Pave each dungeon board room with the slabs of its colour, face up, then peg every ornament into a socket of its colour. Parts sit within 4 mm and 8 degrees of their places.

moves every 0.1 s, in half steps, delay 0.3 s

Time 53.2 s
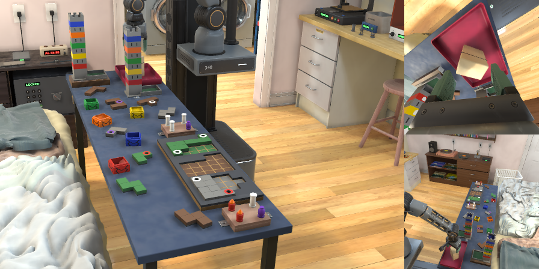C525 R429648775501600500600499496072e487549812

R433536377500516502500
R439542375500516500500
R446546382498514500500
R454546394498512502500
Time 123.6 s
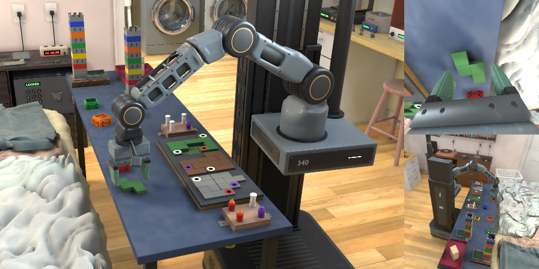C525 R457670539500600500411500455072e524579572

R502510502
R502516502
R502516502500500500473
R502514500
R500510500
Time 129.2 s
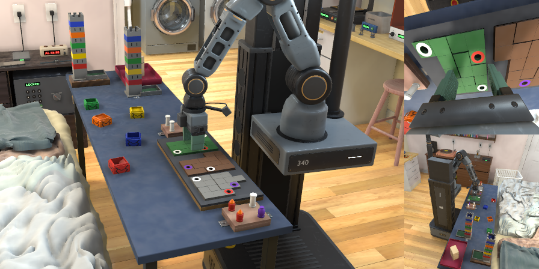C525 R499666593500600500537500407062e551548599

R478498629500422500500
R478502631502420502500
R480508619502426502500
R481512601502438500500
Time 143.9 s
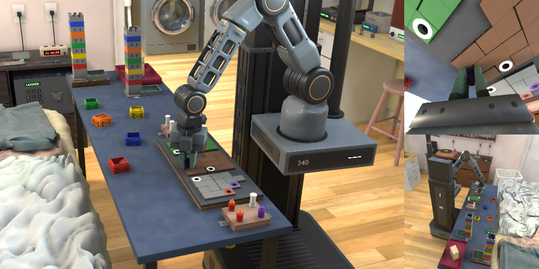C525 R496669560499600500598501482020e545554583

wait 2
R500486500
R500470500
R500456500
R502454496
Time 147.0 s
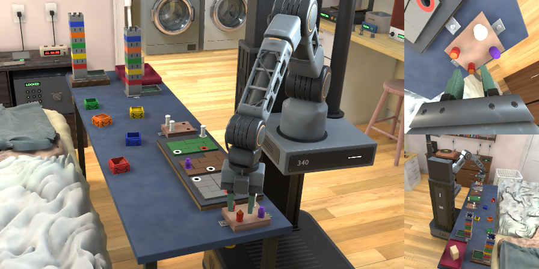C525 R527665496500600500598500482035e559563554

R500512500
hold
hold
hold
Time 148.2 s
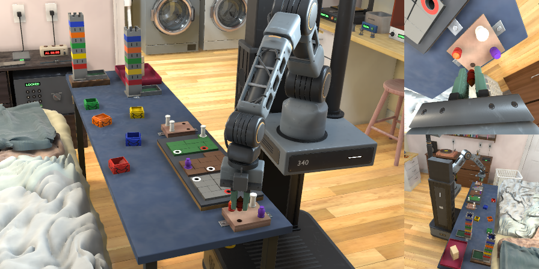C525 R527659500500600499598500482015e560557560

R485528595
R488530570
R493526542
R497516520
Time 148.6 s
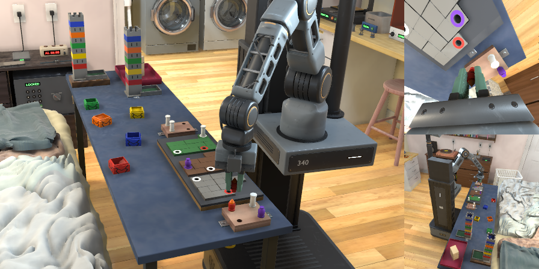C525 R524661520500600499598499482015e560552569

R500508506
hold
hold
hold
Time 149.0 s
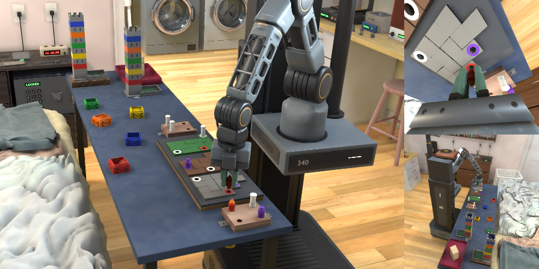C525 R523665528500600500598500482015e558552570

hold
R500504498
R500508498
R500510500
R500510500
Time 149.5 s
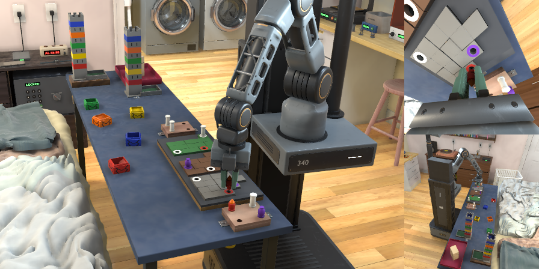C525 R523666528500600500598500482015e558552570

R500512500
R500512500
R500516500
R500520500
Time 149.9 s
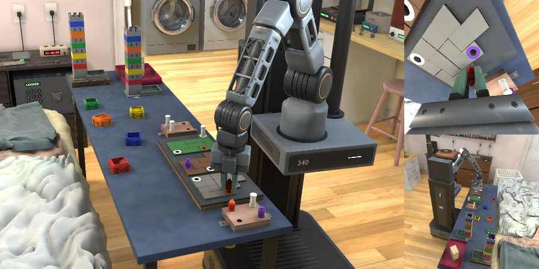C525 R523668527500600500598500482015e557553569

R500522500
R500528500
R500530500
R500528500
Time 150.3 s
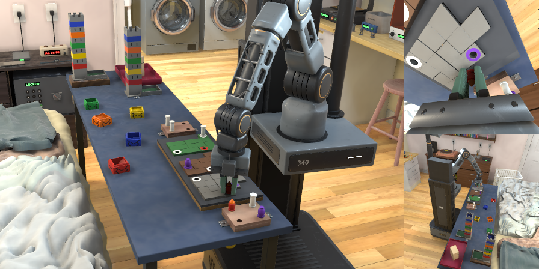C525 R523670528500600500598500482015e556554568

R500518500
R500506500
R500504500
hold
hold
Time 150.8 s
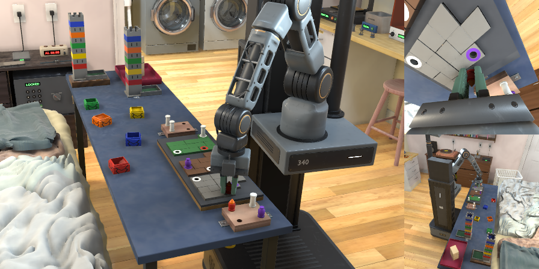C525 R523670528500600500598500482015e557554568

R500502500
R500500500500500500515
R500498500
hold
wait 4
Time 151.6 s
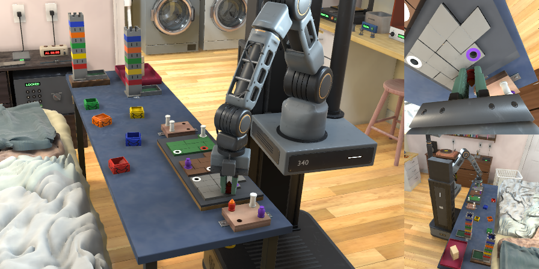C525 R523670528500600500598500482022e557554568

hold
R500486500
R500470500
R500456500
R502452498
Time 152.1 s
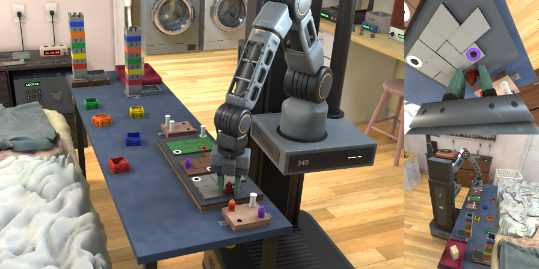C525 R523669528500600500598500482030e557553569

R506466492
R513486482500500500505
R527498459
R542502441
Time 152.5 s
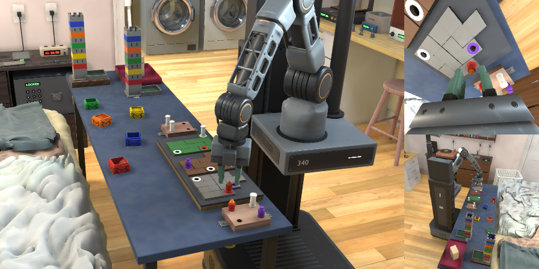C525 R523660527500600500598500482030e561550573

R556504424
R559506416
R553512422
R542518441
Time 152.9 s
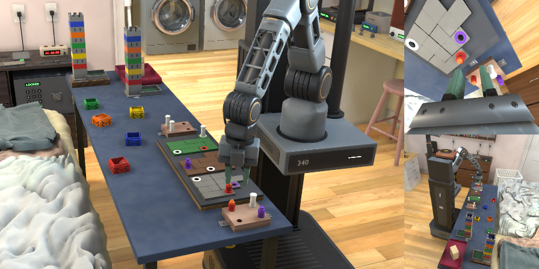C525 R530660517500600500598500482035e564552568

R525522465
R511524484
R504526494
R502524498
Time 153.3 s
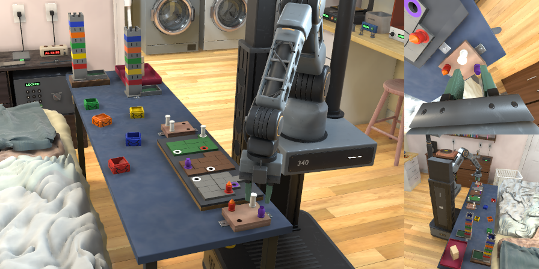C525 R540662503500600500598500482035e566556559

R500524500
R500522500
R500516500
R500510500
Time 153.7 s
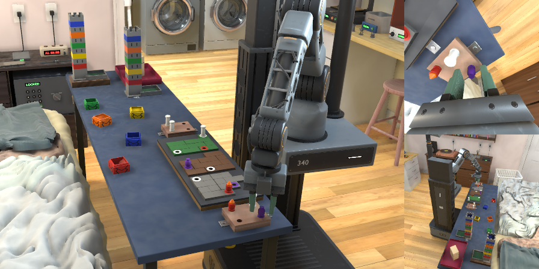C525 R541668501500600500598500482035e565558556

hold
hold
hold
hold
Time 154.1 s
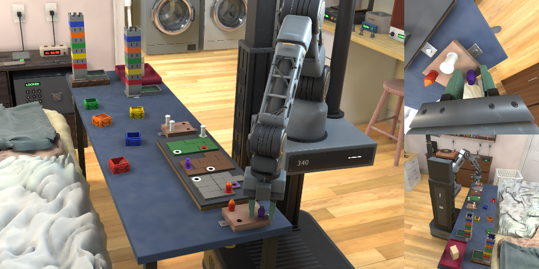C525 R541671501500600500598500482035e564560555

hold
R500500500500500500465
R498500502
hold
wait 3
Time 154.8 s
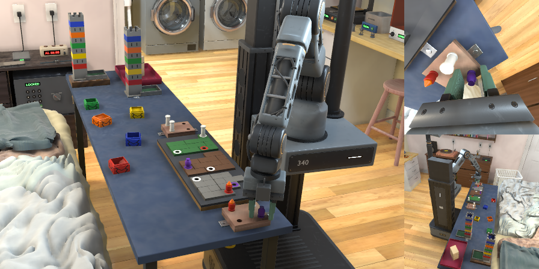C525 R541671502500600500598500482027e564560555

hold
hold
hold
hold
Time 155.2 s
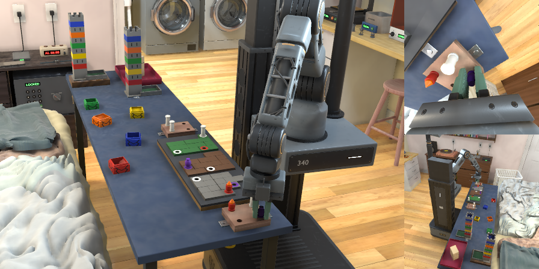C525 R541671502500600500598500482015e564560555

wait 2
R500484500
R500466500
R498446506
R494436514
R485448537
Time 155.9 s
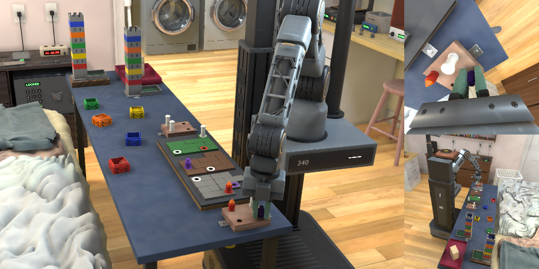C525 R541668502500600500598500482015e565558557

R476472559
R465494585
R459504601
R459512603
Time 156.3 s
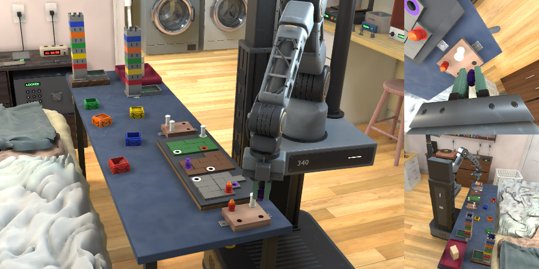C525 R539657507500600499598500482015e567552566

R463520593
R470524571
R480524549
R491522524
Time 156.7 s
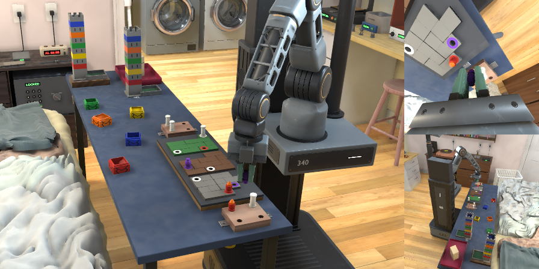C525 R531659528500600499598499482015e565548576

R496520508
R500516502
R500512500
hold
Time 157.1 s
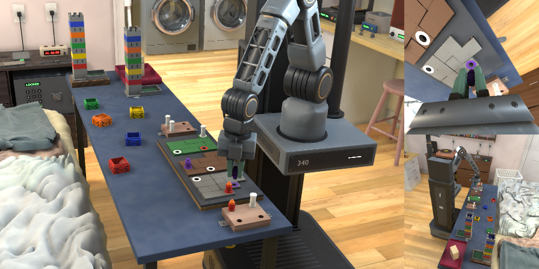C525 R527664537500600500598500482015e562548576

hold
hold
hold
hold
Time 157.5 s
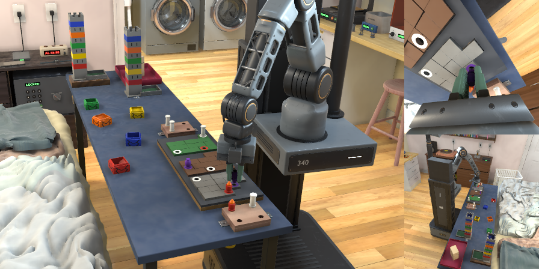C525 R527666537500600500598500482015e561549575

R500504500
R500506500
R500510500
R500510500
R500512500
R500512500
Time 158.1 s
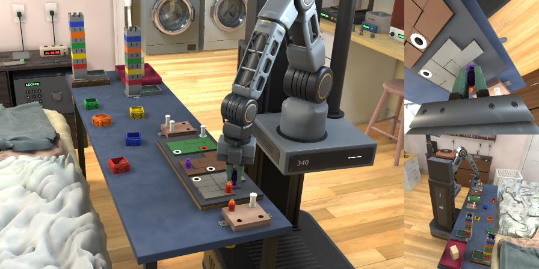C525 R527666537500600500598500482015e561549575

R500518500
R500522500
R500524500
R500528500
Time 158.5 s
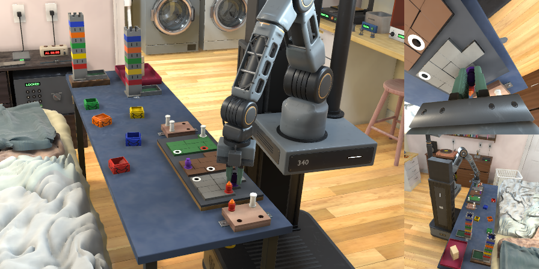C525 R527669537500600500598500482015e559550573

R500530500
R500528500
R500518500
R500508500
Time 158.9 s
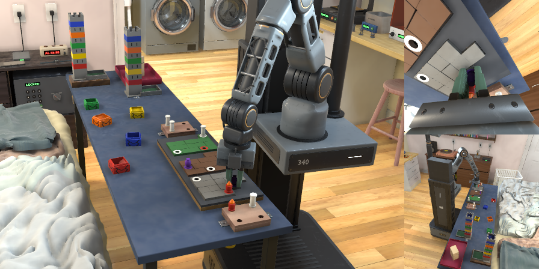C525 R527670537499600500598501482015e559551573

R500504500
R500504500500498500500
hold
hold
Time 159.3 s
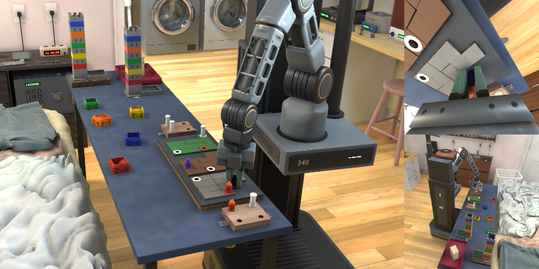C525 R527670537500600500598500482015e559551573

R500502500
R500500500500500500515
R500498500
hold
R500500500
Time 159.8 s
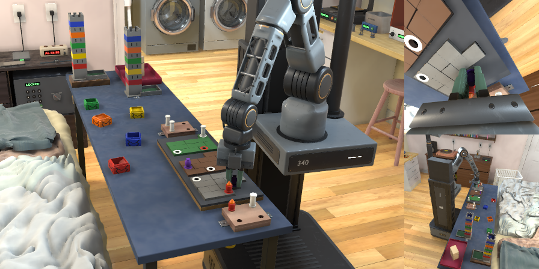C525 R527670537499600500598501482015e559550573

hold
hold
hold
hold
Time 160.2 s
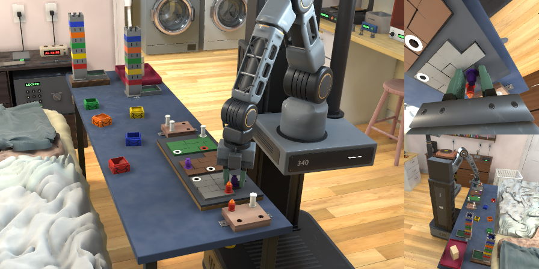C525 R527669537499600500598501482030e559550573

R500486500
R500470500
R500456500
R502454498
R506468486
R513488470500500500505
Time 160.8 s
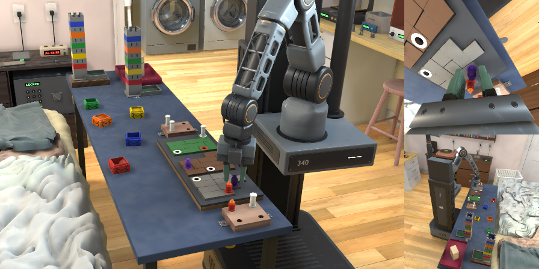C525 R527664537499600500598501482030e562548577

R522500445
R530500427
R533502421
R534506425
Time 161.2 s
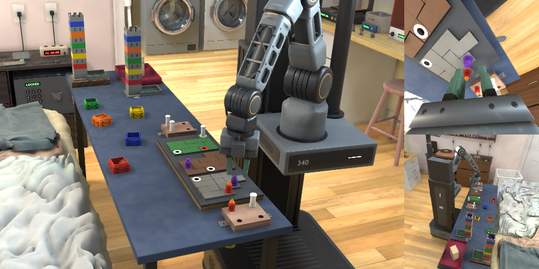C525 R530660530499600499598501482030e565548576

R526512441
R515518461
R505522482
R502524496
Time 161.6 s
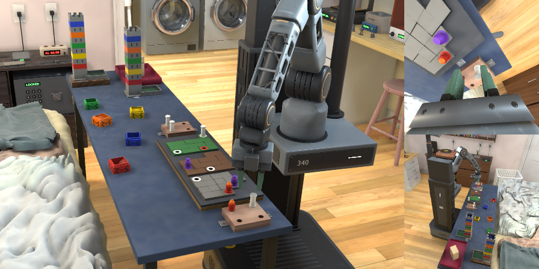C525 R536661515499600500598501482035e565551567

R500524500
R500524500
R500522500
R500522502
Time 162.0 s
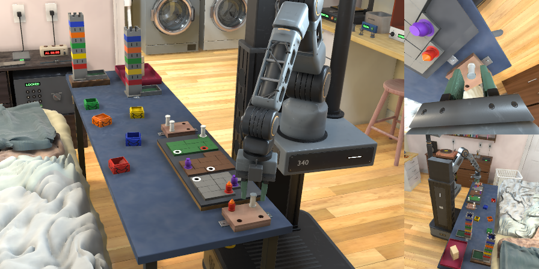C525 R537666513499600500598501482035e564554563

R500516500
R500510500
R500504500
hold
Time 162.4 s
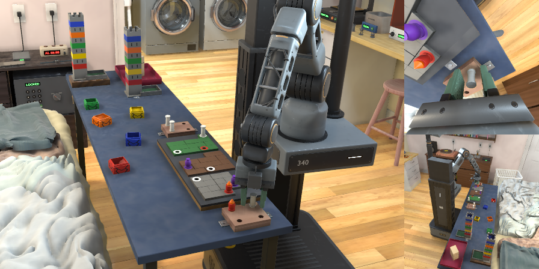C525 R537670513499600499598501482035e563556561

hold
hold
hold
R498500500500500500465
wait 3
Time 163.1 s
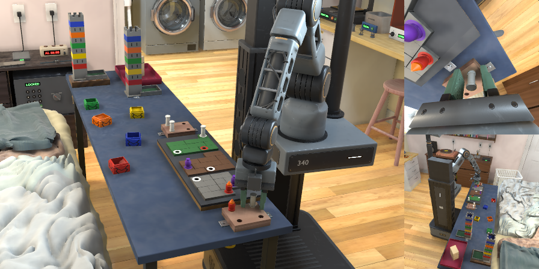C525 R537671513499600499598501482035e563556561

hold
hold
hold
hold
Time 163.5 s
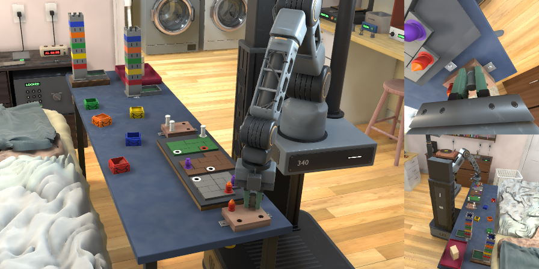C525 R537671513499600499598501482016e563556560

hold
R500486500
R500468502
R492446508
R482434515
R465444529
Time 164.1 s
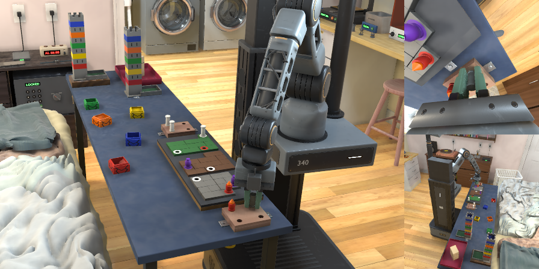C525 R537669513499600499598501482015e564555562

R445464546
R426490562
R412508575
R409522579
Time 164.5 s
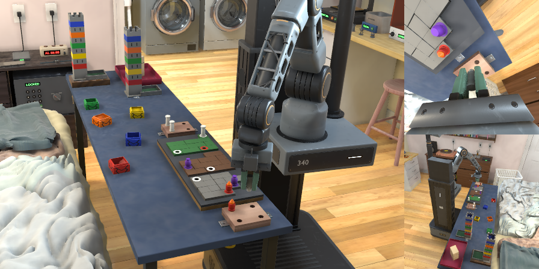C525 R531657517499600499598501482015e564550571

R410530577
R424534563
R442532548502500500500
R465524531
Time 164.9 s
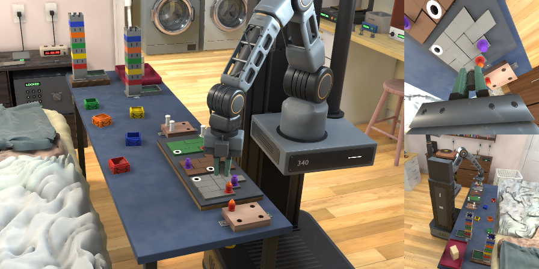C525 R513659533500600499598500482015e556551576

R481516517
hold
R498502500
hold
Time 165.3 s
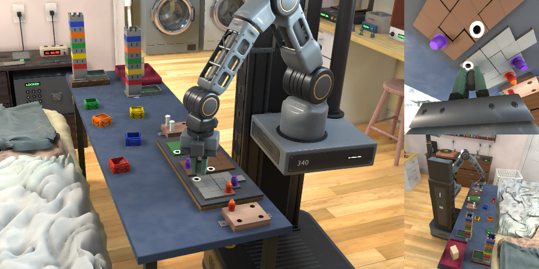C525 R503665542500600500598500482015e549554576

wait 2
R500504500
R500508500
R500510498
R500510500
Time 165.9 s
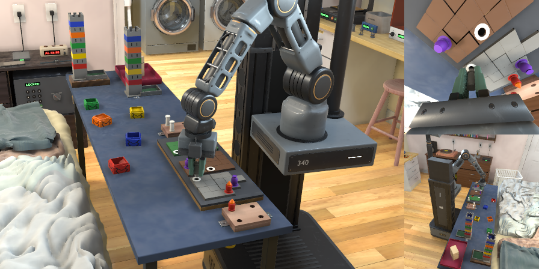C525 R502665543500600500598500482015e549554576

R500512500
R500512500
R500516500
R500520500
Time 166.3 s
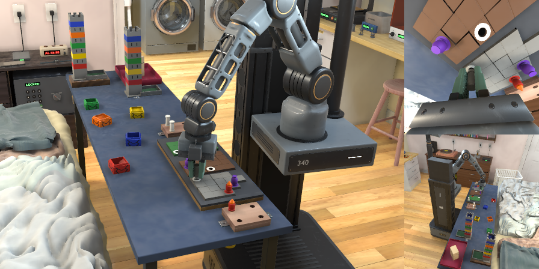C525 R502668543500600500598500482015e548555575

R500526500
R500528500
R500530500
R500528500
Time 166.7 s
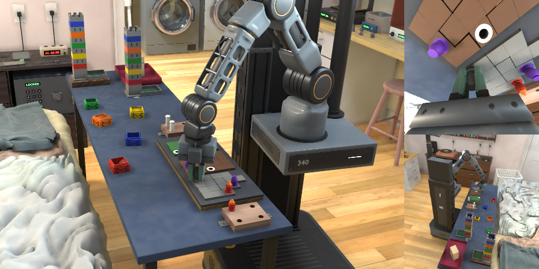C525 R502670543500600500598500482015e547556575

R500518500
R500506500
R500504500
hold
hold
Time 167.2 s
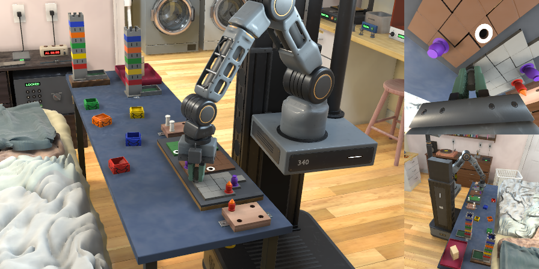C525 R502670543500600499598500482015e547556575

R500502500
R500500500500500500515
R500498500
hold
hold
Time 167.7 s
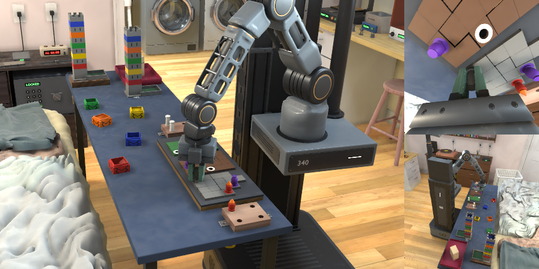C525 R502670543500600500598500482015e547556575

hold
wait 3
R500486500
R500472500
R500454500
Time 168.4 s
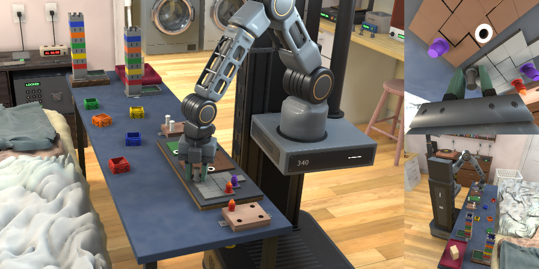C525 R502669543500600500598500482030e547556575

R502448498
R506460492
R511482484500500500505
R521496465
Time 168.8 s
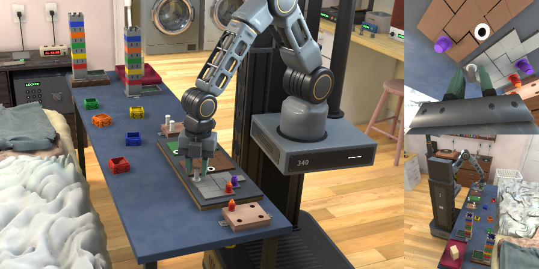C525 R502662543500600500598500482030e551552578

R534498445
R547500422
R557502406
R561506404
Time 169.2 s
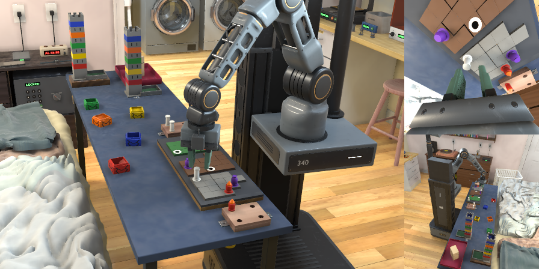C525 R505658537500600500598500482030e554551576

R557510410
R546518426
R532524447
R519526469
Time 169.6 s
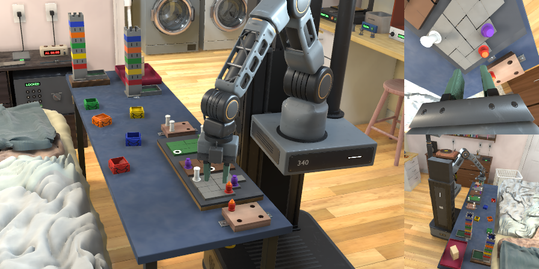C525 R517659518499600500598501482035e558554567

R510524486
R502524496
R500524498
R500524500
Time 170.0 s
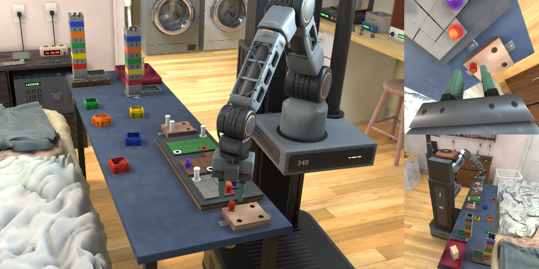C525 R523664508500600500598500482035e558558560

R500522500
R500516500
R500510500
hold
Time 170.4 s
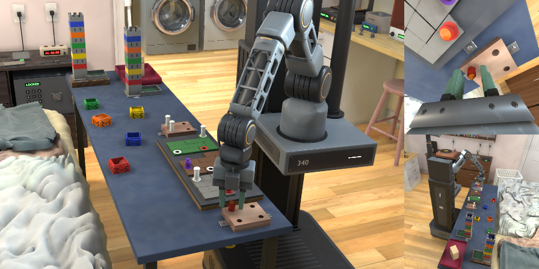C525 R523669508500600500598500482035e556560558

hold
hold
hold
hold
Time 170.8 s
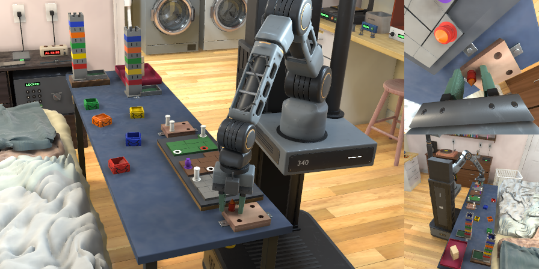C525 R523671508500600500598500482035e556561558

R500500502500500500465
hold
hold
hold
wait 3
